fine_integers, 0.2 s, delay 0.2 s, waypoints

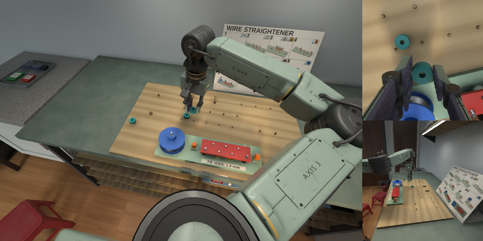R 653 60 874, 1 0 -100, -27 -96 0, 26. Base. Camera 230 16 1315, 62 13 -77, 21 -98 0
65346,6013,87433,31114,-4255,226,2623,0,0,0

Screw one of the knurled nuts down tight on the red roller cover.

56592,1632,87202,30580,7105,2,2353,13,34,1
